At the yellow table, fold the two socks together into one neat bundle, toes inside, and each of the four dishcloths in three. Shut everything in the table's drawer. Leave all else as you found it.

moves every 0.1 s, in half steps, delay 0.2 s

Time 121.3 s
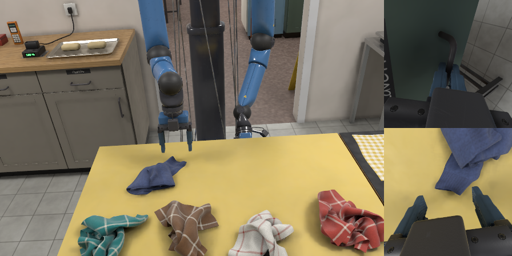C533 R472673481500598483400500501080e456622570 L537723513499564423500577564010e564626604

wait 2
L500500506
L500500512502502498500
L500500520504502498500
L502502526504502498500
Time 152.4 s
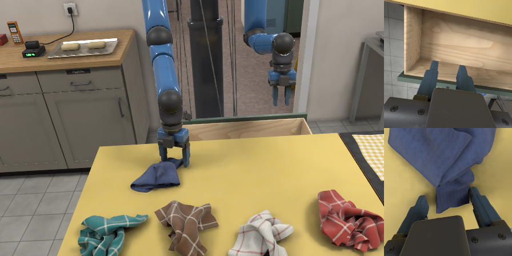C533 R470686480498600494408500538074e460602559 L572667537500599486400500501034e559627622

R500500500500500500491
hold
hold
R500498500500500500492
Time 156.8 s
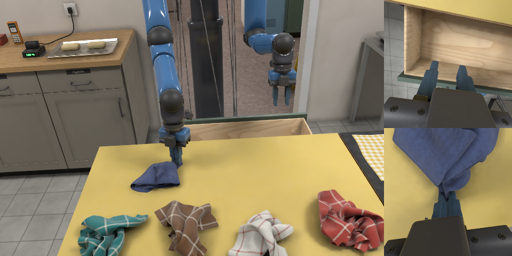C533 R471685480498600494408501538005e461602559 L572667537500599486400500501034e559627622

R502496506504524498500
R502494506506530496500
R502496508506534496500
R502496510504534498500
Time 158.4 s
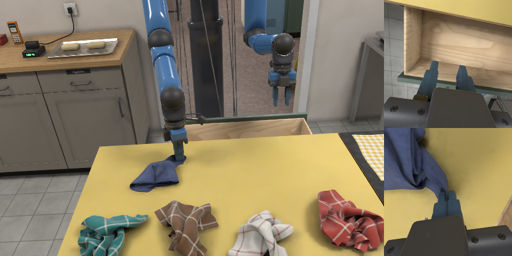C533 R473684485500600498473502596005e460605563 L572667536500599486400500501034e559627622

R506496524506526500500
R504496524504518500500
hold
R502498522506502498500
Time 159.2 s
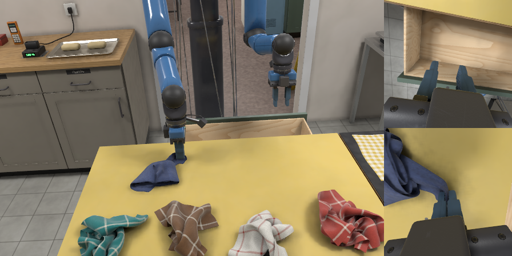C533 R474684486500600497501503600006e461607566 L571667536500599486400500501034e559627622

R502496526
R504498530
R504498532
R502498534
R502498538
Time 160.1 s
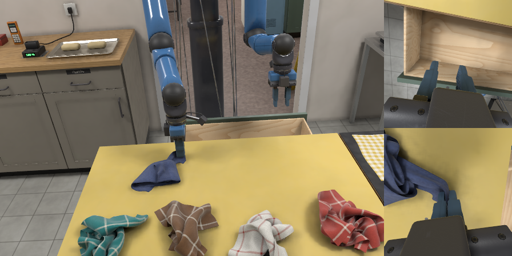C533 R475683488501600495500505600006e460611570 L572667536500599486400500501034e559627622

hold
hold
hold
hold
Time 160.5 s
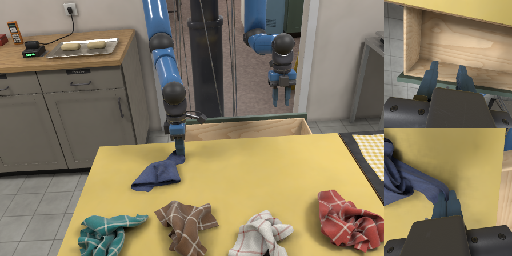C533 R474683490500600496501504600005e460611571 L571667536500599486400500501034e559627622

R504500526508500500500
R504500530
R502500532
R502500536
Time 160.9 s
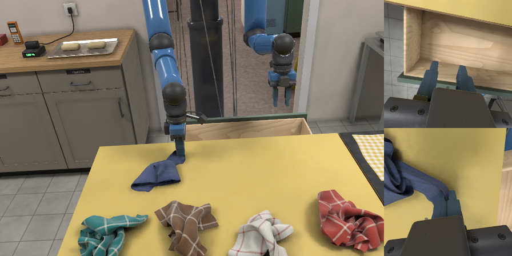C533 R474683490500600496501504600005e460611571 L571667536500599486400500501034e559627622

R502500540
R504500542
R504500540
R504500538
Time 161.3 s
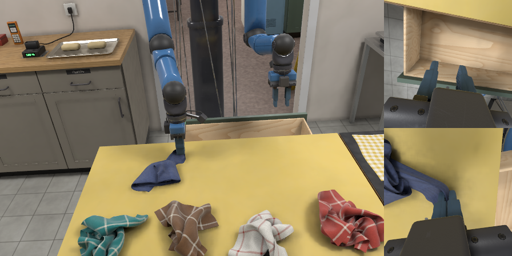C533 R474683492500600495501505600005e460613573 L571667536500599486400500501034e559627622

hold
hold
hold
hold
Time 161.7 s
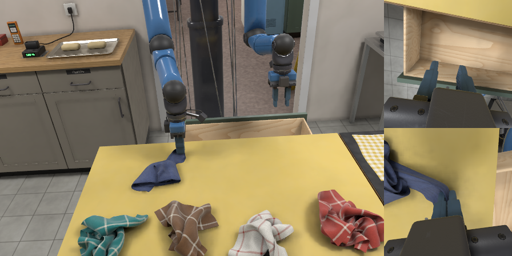C533 R474683493500600495501505600006e460614575 L571667536500599486400500501034e559627622

R504502538
R504502542
R504500544
R506500544
R506500542
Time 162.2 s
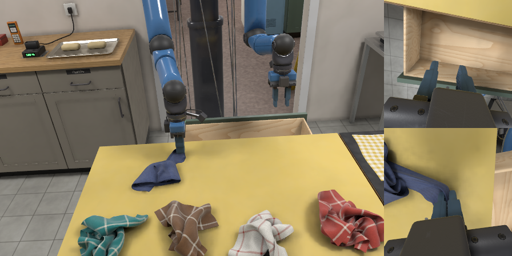C533 R474683493500600495501505600006e460614576 L571667536500599486400500501034e559627622

hold
hold
hold
hold
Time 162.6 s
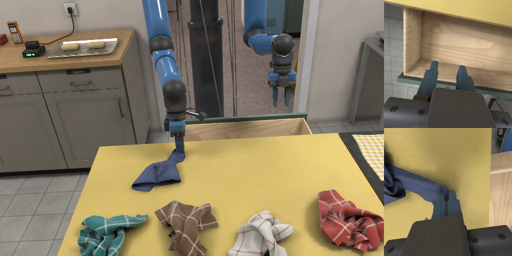C533 R474683495500600495502505600005e459615577 L571667536500599486400500501034e559627622

R506502540
R508502544
R508500546
R506500546
R506498536
hold
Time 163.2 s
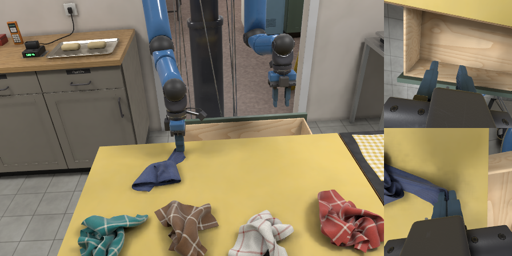C533 R474684497500600496501504600004e459616579 L571667536500599486400500501034e559627622

hold
hold
R506502538
R506500542
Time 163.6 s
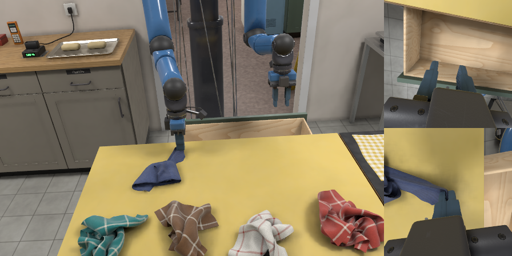C533 R474683497500600495501505600004e459616579 L571667536500599486400500501034e559627622

R506502544
R506502546
hold
hold
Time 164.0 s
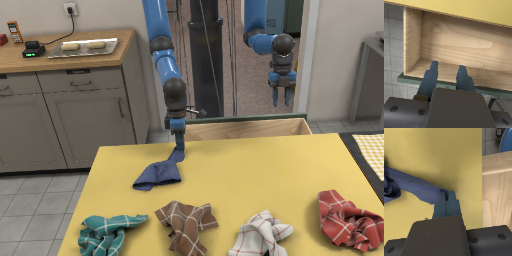C533 R474683498500600494501506600004e459617581 L571667536500599486400500501034e559627622

hold
hold
R506502544
R506502548
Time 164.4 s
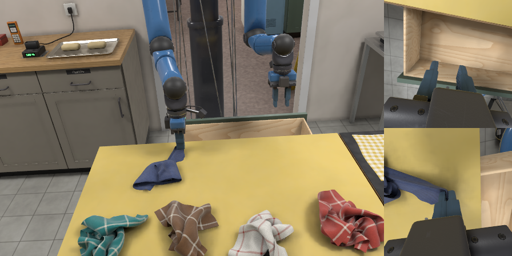C533 R474683499500600494501506600004e459617582 L571667536500599486400500501034e559627622

R506502550
R506502550
hold
hold
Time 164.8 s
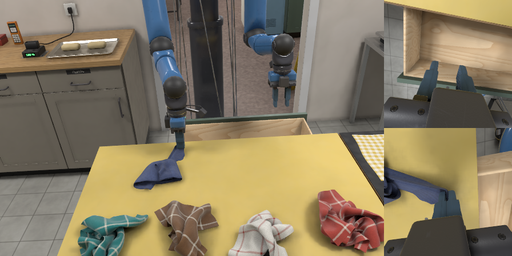C533 R474683500500600494501506600004e459618584 L571667536500599487400500501034e559627622

hold
R506502544
R506500548
R506500550
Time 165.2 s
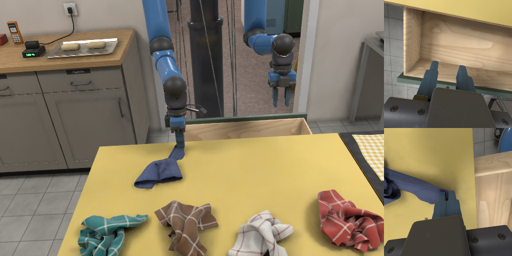C533 R474683501500600494501506600004e459618584 L571667536500599487400500501034e559627622

R506502550
R506502546
hold
hold
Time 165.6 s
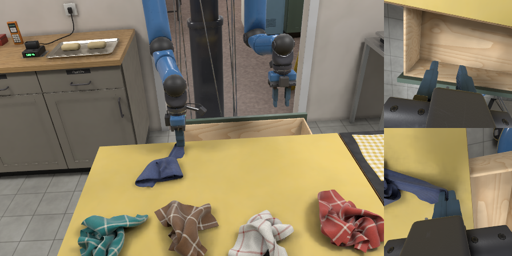C533 R474683503500600494501506600004e458619586 L571667536500599486400500501034e559627622

hold
R506502542
R506502546
R506502550
R508500552
R508502552
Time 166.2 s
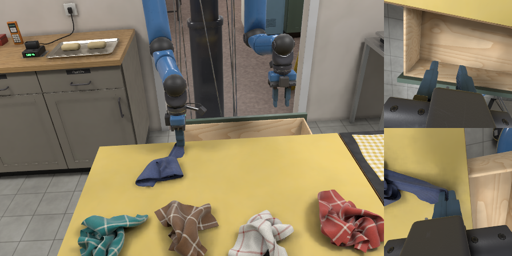C533 R474683504500600494501506600004e458620587 L571667536500599487400500501034e559627622

R506502552
R506502552
R506502554
R506502554
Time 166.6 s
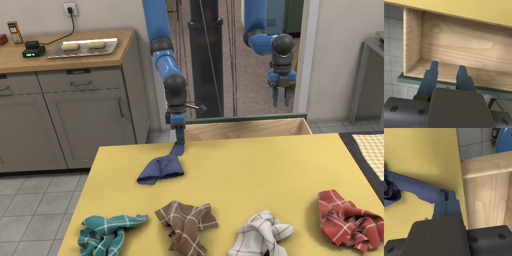C533 R474683507500600494501506600004e458621590 L571667536500599487400500501034e559627622

R506500554
R506500554
R506502552
R506502552
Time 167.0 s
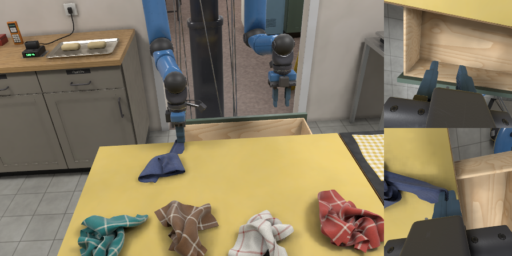C533 R474683509500600494501506600004e457622592 L571667536500599487400500501034e559627622

R506502552
R506502550
R504502546
R504502544
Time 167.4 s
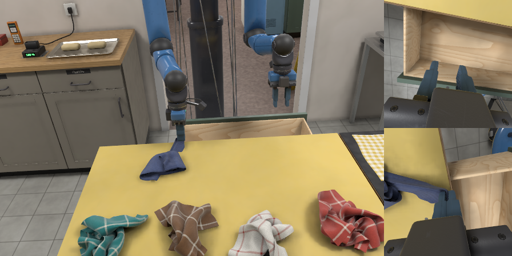C533 R474683512500600494501506600004e457623595 L571667536500599487400500501034e559627622

hold
hold
hold
R506502542
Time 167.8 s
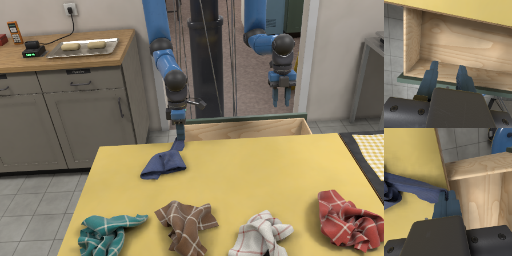C533 R474683513500600494501506600004e457623596 L571667536500599487400500501034e559627622

R506502546
R504502550
R504500552
R506500552
R506502552
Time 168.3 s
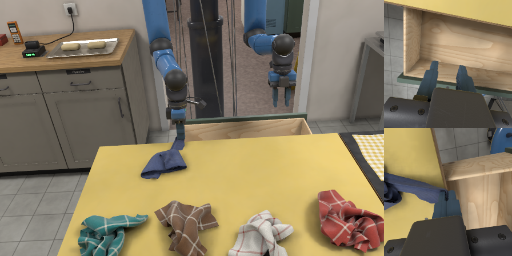C533 R474683515500600494501506600004e456623598 L571667536500599487400500501034e559627622

R504502552
R504502552
R506502552
R506502554
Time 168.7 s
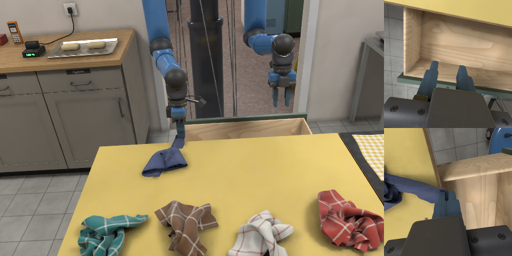C533 R474683518500600494501506600004e456624600 L571667536500599487400500501034e559627622

R504502554
R504500552
R506500552
R506502552
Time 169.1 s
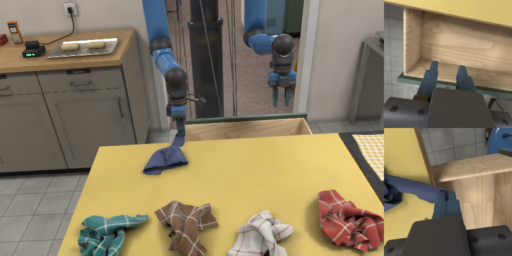C533 R474683520500600494501506600004e455625603 L571667536500599487400500501034e559627622

R504502550
R504502546
hold
hold
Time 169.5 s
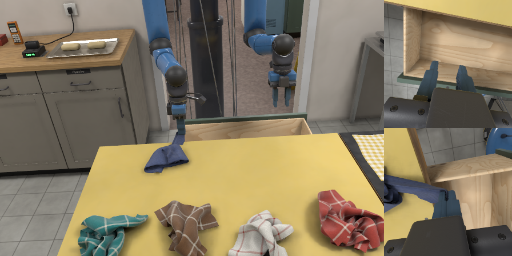C533 R475683522500600494501506600004e455625605 L571667536500599487400500501034e559627622

R504502544
R504502548
R504500550
R504500550
R504502550
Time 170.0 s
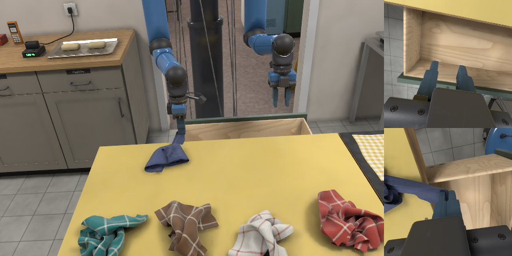C533 R475683524500600494501506600004e455625606 L571667536500599487400500501034e559627622

R504502548
hold
hold
hold
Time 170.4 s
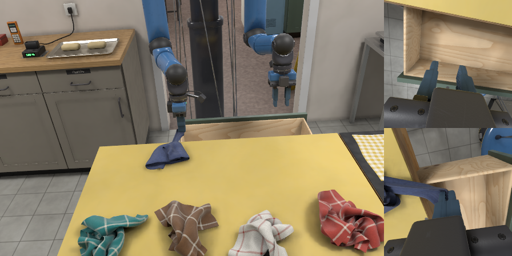C533 R475683528500600496501504600003e454626608 L571667536500599486400500502034e559627622

hold
hold
R504500528
R502500534
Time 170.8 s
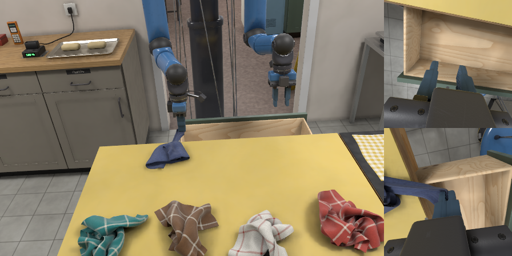C533 R475683528500600497501503600003e454626608 L571667536500599486400500501034e559627622

R502502534
R504502534
hold
R504502526
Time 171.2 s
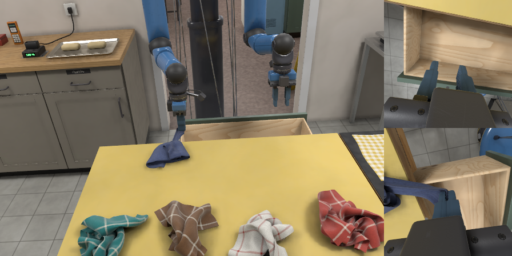C533 R475683529500600496501504600003e454626610 L571667536500599486400500501034e559627622

hold
hold
R504502528
R504502532
R504502534
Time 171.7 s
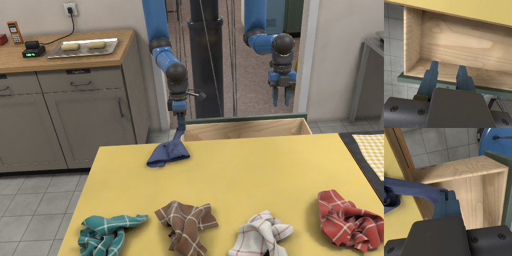C533 R475683531500600496501504600003e454626611 L571667536500599486400500501034e559627622

R504500534
hold
R502502526
hold
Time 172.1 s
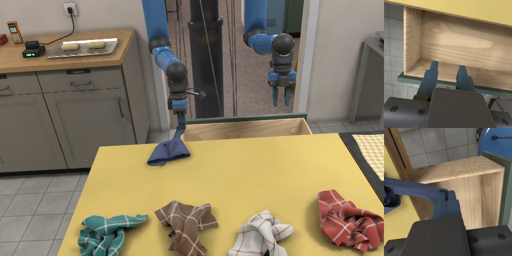C533 R475683532500600496501504600003e453626612 L571667536500599486400500501034e559627622

hold
R504502528
R504502532
R504502534
R504502534
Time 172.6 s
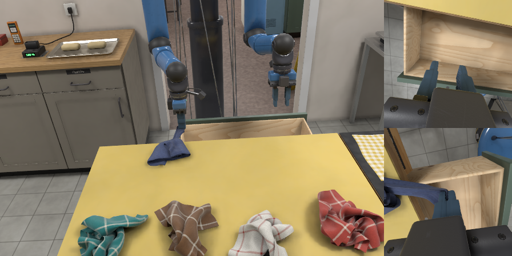C533 R475683533500600496501504600003e453626613 L571667536500599486400500501034e559627622

hold
R502502526
hold
hold
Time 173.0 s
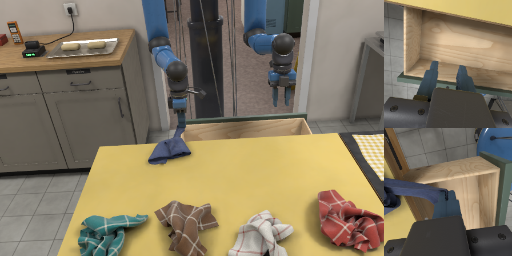C533 R475683535500600496501504600003e453626614 L571667536500599486400500501034e559627622

R502500524508500496500 L484496494498502502500
R504500524508500494500 L464494480494504502503
R504502524508500490500 L446494470492508502500
R502502524508500488500 L432492462492510504504
R502502524508500486500 L426492460492508506500
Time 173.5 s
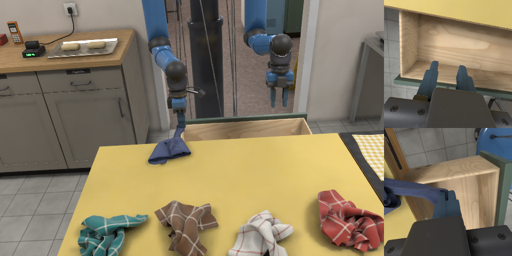C533 R475683535503600496501504600003e453626615 L566667533499599484400500504034e559627620

R504502524508500486500 L424492462490508506505
R504502524508500486500 L424492464490510506500
R504502524508498484500 L424494468490510506500
R502502524506498484500 L422494470490508506500
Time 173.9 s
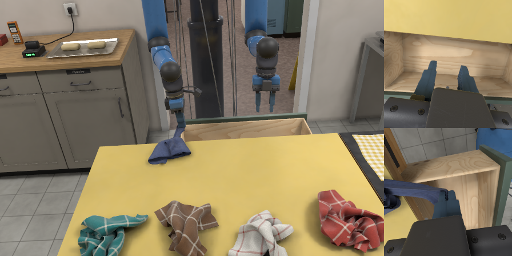C533 R475683535512599496502503600003e452626616 L549666523495597478401497511039e558626613

R504502524506498482500 L422496470492508506500
R504502524508498480500 L422496472492508508500
R504502524508498480500 L420496474490508508500
R504502524508498478500 L420496476490508508500
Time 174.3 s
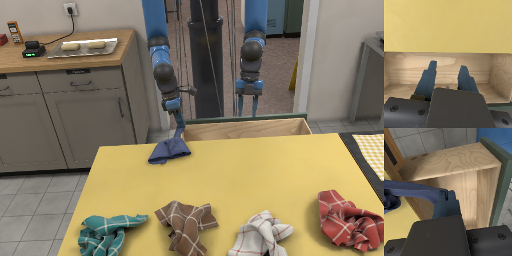C533 R475683535522597496501504600003e452626617 L534665516490596474402494517039e557626609

R504502526508498476500 L420494478492508508500
R504504526508498478500 L418496478492508506500
R504504524508498482500 L418496478492508506500
R506502524508496486500 L418496478492506506500
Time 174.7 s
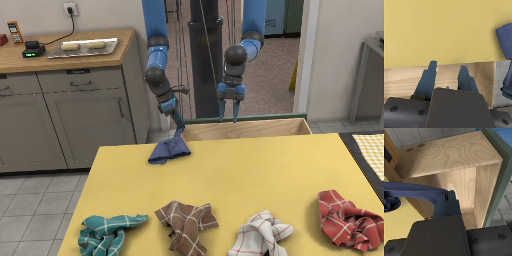C533 R475683535537593496502504600003e451627618 L516665510483594469403490523039e553625603

R506502524508496490500 L418496478490506506500
L412498478490508504500
L406502476490508504500
L404508474490508504500
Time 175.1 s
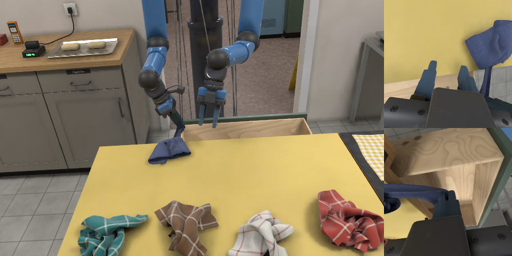C533 R475683534546589496502503600003e451627617 L497666504478591464405488529039e546623596

L406514474490508502500
L422514478492508502500
L442514484494506502500
L466514490
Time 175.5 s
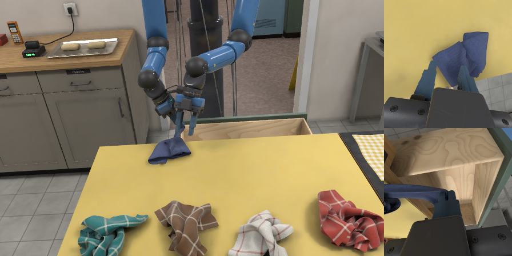C533 R475683534546589496502503600003e451627617 L475668497474588460407489535039e536618587

L486514496
L494514498
L496516498
L498516498
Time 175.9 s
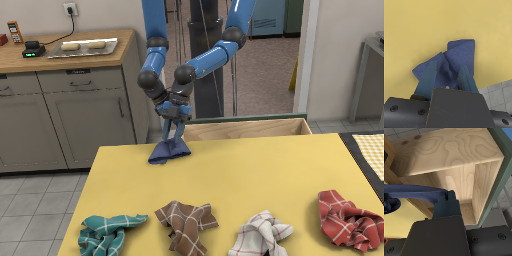C533 R474683535546589496502503600003e451627617 L466673494472587459408489538039e530613582

L498516500
L498516502
L500516504498500500500
L502514504
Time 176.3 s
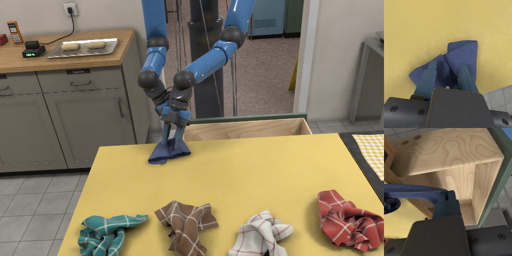C533 R474683534546589496502503600003e451627617 L465677493472587459408489538039e529612581

L502508504
L500502504
hold
hold
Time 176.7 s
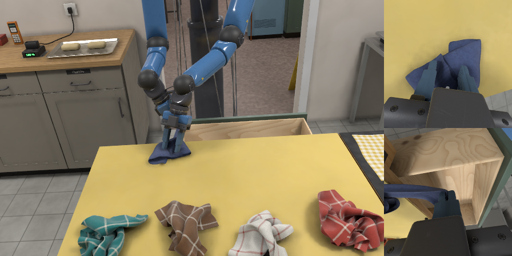C533 R475683535546589496502503600003e451626617 L465681493472586458408489538039e528611580

L502496504
hold
R506502528 L502498508
R506502532 L502498512
R508504534 L500496514
R508504536 L500496514
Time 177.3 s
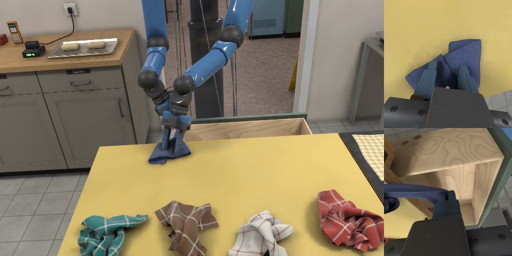C533 R475683535546589496502503600003e451627618 L465681493472587458408489538039e529612580

R508502536 L500496514
R508502534 L500496514
hold
hold
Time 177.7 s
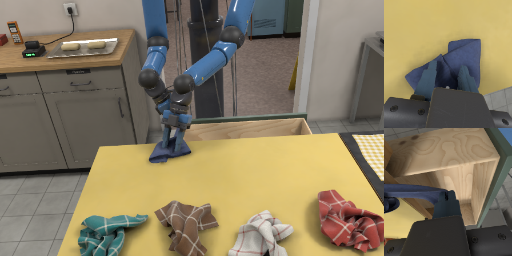C533 R475683537546589496502504600003e451627620 L465681495472587458408489538039e529613582

hold
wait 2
R506502530 L502496508
R506502534 L502496512
R506504536 L500498514
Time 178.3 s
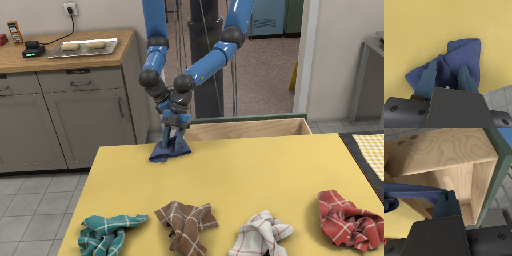C533 R475683537546589496502503600003e451627620 L465681495472587458408489538039e530613582

R508504536 L500496514
R508502534 L502496514
R506502534 L502498514
hold
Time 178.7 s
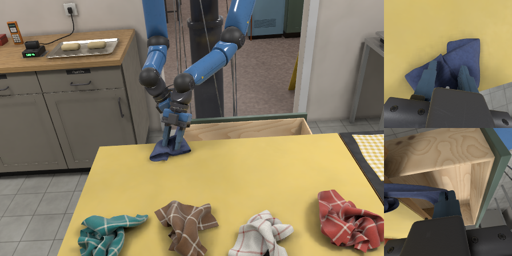C533 R475683539546589496502504600003e451627622 L465681497472587458408489538039e530614584

L500496506
R506502526
hold
hold
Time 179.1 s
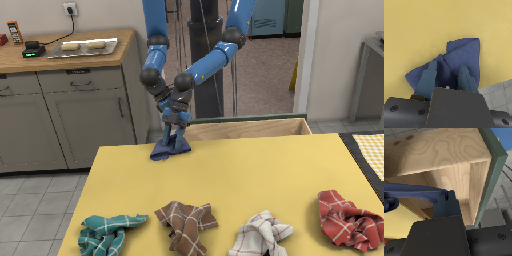C533 R476683540546589496502504600003e451627623 L465681499472587458408489538039e531615585

R506504530 L500496508
R506504534 L500496512
R508502536 L502498514
R508502534 L502498514
R506502534 L500496514
